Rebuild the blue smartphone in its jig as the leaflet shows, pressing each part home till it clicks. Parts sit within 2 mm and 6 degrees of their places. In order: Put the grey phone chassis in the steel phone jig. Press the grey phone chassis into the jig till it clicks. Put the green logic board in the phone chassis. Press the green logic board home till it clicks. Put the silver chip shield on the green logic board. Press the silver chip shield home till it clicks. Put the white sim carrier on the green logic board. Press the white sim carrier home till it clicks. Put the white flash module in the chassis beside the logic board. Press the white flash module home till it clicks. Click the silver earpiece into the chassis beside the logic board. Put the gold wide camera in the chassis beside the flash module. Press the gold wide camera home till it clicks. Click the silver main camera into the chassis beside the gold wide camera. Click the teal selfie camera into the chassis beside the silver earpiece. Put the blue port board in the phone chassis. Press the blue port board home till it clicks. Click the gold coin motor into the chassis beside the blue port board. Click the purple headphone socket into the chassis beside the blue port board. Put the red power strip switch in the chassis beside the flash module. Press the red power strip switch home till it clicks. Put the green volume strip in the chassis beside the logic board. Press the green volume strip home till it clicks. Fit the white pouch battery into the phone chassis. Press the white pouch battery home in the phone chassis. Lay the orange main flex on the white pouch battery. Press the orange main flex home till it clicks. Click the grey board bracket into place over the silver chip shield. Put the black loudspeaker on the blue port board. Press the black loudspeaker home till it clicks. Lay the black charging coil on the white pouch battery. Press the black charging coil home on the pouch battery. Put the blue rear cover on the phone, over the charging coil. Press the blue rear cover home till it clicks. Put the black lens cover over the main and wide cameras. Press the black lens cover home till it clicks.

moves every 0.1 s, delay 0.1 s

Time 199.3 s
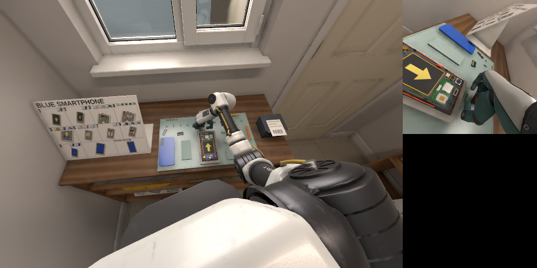C558 R504677363501600500400501495017t518524606i517569608m507544574r490540566l478539560e543627290

R501507498
R500507499
R499505499
R499502499
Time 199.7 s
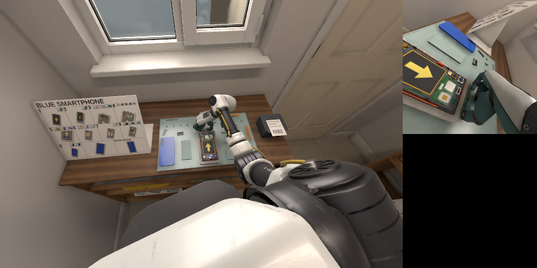C558 R504680363500600500400500497017t518524606i517569608m507544574r490540566l478539560e543628290

hold
R500499499
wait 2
Rt500505500i501495500
hold
R500499500i501495500
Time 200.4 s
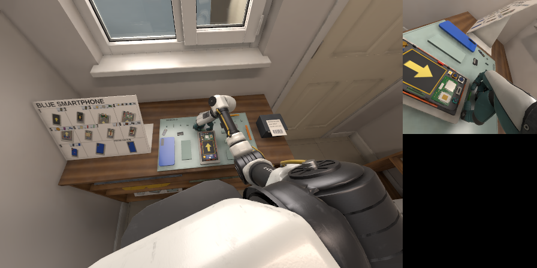C558 R504681363500600500400500497014t518527606i517567608m507544574r490540566l478539560e543628290

Rt500502500i500495500
Rt500498500i500499500
Rm500499499r500500499l501500499
Ri500500499m500499498r500500498l501501498
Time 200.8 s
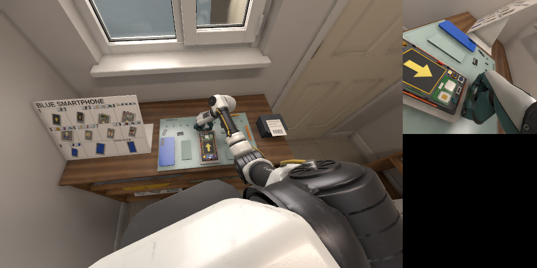C558 R504681363500600500400500497011t518528606i518564608m507544574r490540566l478539560e543628290

Rt500501499i500498499m500500497
Rr500500498
Rt500501500l500500499
hold
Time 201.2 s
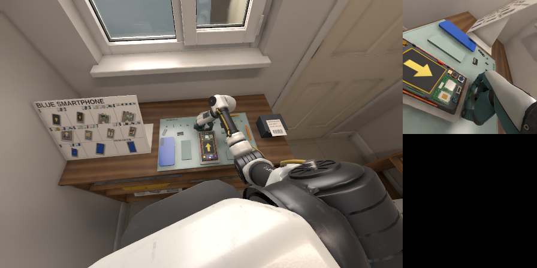C558 R504681363500600500400500497011t518528606i518563607m507544571r490540564l479540558e543628290

hold
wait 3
R502498499
R506498499
R513498500t500501500
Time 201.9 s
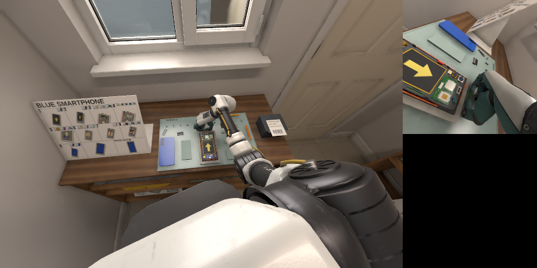C558 R504681363500600500400500497011t517528606i518563607m507544571r490540563l479540557e544628290

R519498501500499500500
R522498502
R524499502i500498500
R523499502500499500500
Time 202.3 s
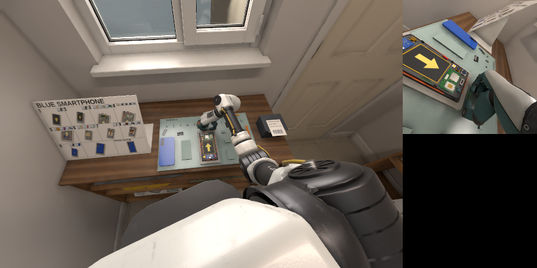C558 R511680364500600500400500496010t517528606i518563607m507544571r490540563l479540557e550626291

R523499502
R523499502
R522499501
R517500501500499500500
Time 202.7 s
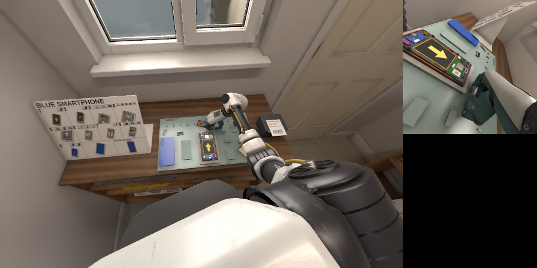C558 R520680365500600500400500495010t518528607i518563607m507544571r490540563l479540557e556625292

R510500500
hold
R501500499
hold
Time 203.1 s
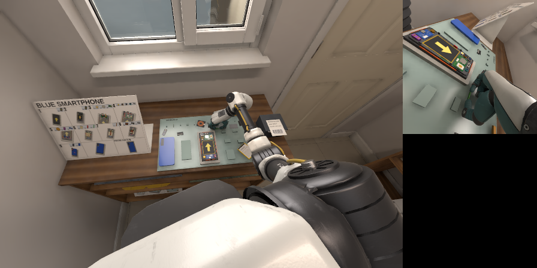C558 R524680366500600500400500494010t518528606i518563608m507544571r490540563l479540557e558624292

hold
hold
R499499499i500499500
hold
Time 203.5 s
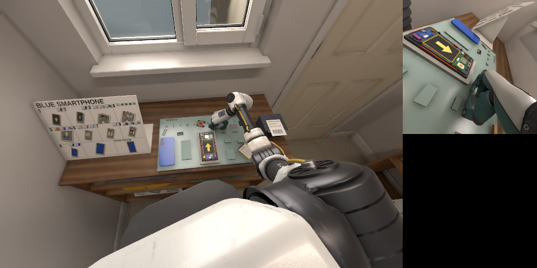C558 R524681366500600500400500494010t518528607i518563608m507544571r490540563l479540557e558624292

R499499499t500499500i500501500
Rt500496500i500503500
Ri500504500
hold
R499498499t499500500
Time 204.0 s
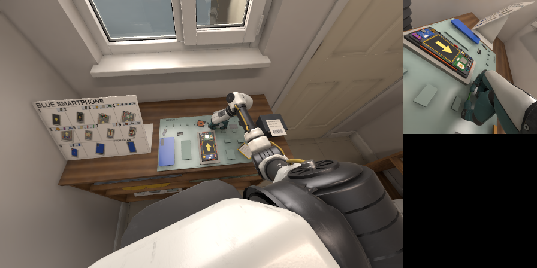C558 R524681365500600500400500494015t518525606i518565607m507544571r490540563l479540557e558624292

R499497499t500501500i499502500
R499496499
R499495499m500500501r500500501l500500501
R500494499m500500502r500500502
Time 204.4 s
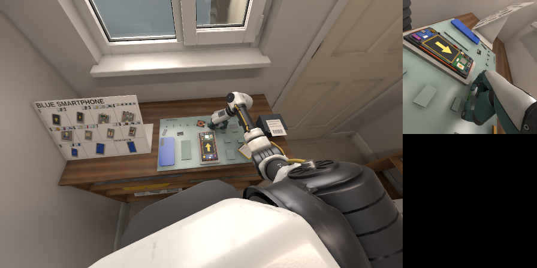C558 R524680365500600500400500494015t517526606i517568607m507544571r490540563l478540557e558624292

R500494499l500500502
R500496499m500500502r500500502
hold
hold
hold
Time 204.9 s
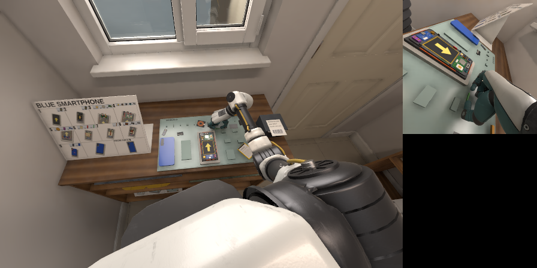C558 R524679365500600500400500494015t517526606i517568607m507544574r490540566l478540559e558624292

R499496499500503500500t500505500i500496500
R499493499500507500500
R500492499500512500500i500496501
R500493499500516500500t500502500i500496501
R500495498500519500500i501495500
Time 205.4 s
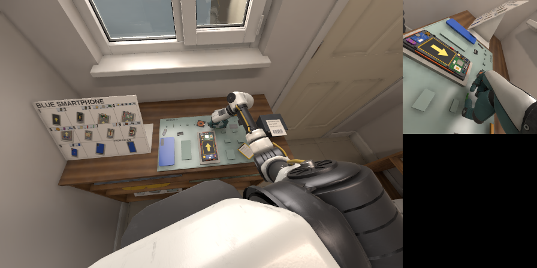C558 R524677365500600500400500505008t517530606i518564608m507544574r490540566l478540559e561625289

R500496498500521500500t500502500
R500497499500521500500t500503500
R500497499500521500500t500503500
R500498499500521499500t500499499i500499499
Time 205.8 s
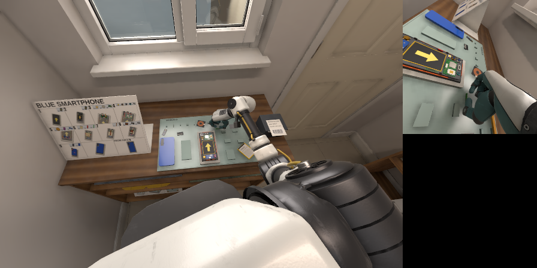C558 R524677365500600499405500531004t517533607i519559608m507544574r490540566l478540559e564627283

R500498498500521499500t500502498i500496498m500500499r500500499l501500499
R499498499501521500500t500500499i500499500m499500500r500501500l501499500
R500499499501521500500t501504499i501497499m500500499r500500499l501500499
R500499499500521500500t500501501i500502501m500500501r500500501l500500501
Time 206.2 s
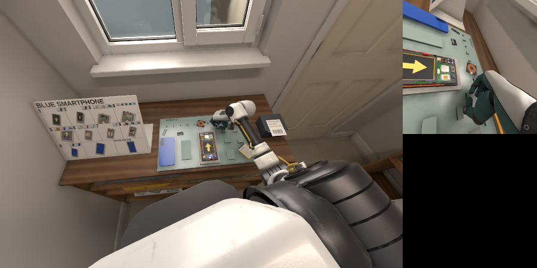C558 R524676365500600499417501556001t517534605i519557607m506544573r490540566l479539559e564630276

R500499499500521499500t500502500i500498500m500500501r500500499l500500501
R500499499500521499500t500500501i499502501r500500501
R500498499501521499500
R500499499500520500500
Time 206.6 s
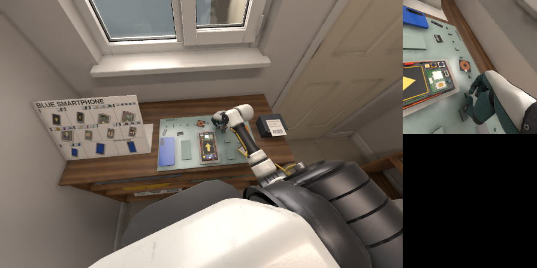C558 R524676365500600499436501576000t518536606i519557607m506544574r490540566l479539560e560632271

R499499499500520500500
R500499500500521499500
R499499499500521499500
R500499499500521499500
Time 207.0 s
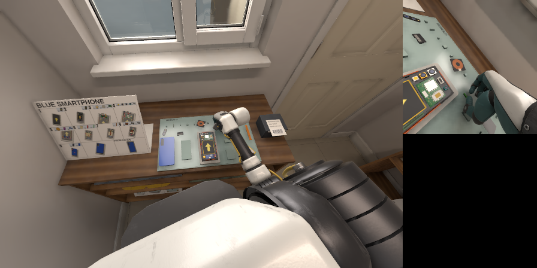C558 R525676365500600499459501591000t518536606i518559608m506544574r490540566l479539560e554635267

R500499499500521500500
R500500499500520499500
R499500499500519499500
R499500499500515499500
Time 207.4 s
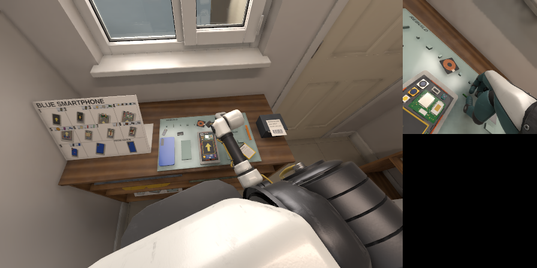C558 R525677365500600498484502599000t518536606i518559608m506544574r490540566l479539560e548636265

R500500500500512500500
R500500500500507500500
R500500500
R499499499500501499500
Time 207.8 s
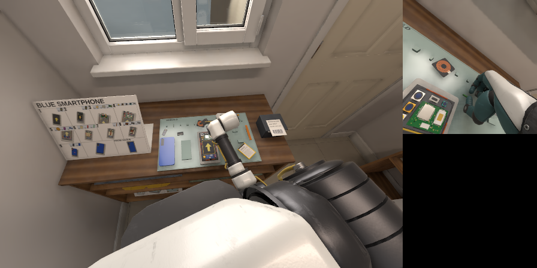C558 R525677365500600498499502600000t518536606i518559608m506544574r490540566l479539560e545636264

R499499499
hold
hold
R499501500501500500500
R499503500501500501500
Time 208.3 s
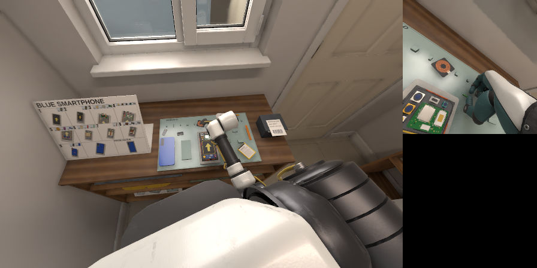C558 R525677365501600498499502600000t518536606i518559608m506544574r490540566l479539560e545636264

R500505500
R500505500
R500504500
R499502499
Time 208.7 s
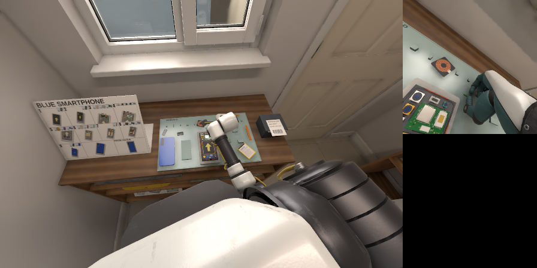C558 R525680365500600499499501600000t518536606i518559608m506544574r490540566l479539560e545636264

hold
hold
hold
Rt500504500i501495500
hold
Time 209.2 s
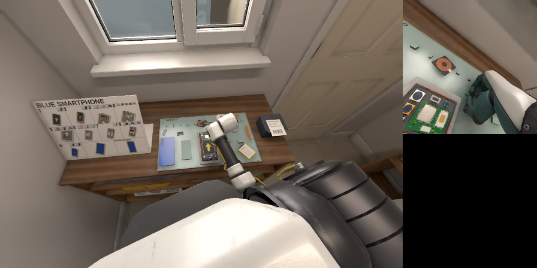C558 R525680365500600499499501600000t518536606i518558608m506544574r490540566l479539560e545636264

hold
Rt500503500i500496500
hold
Rt500499500i500499500
